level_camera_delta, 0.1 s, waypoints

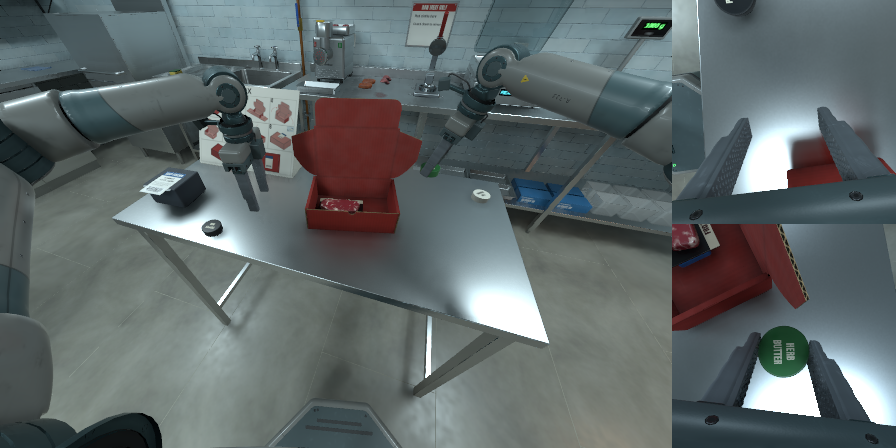R 272 341 574, -21 96 18, 63 -1 78, 52. L -211 381 487, 1 100 1, 8 -1 100, 74. Base. Head 4 45. Camera 487, 0 71 71, 100 0 0

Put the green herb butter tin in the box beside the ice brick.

R410510460499462501490 L380520480499500501500 B500500500 E497500
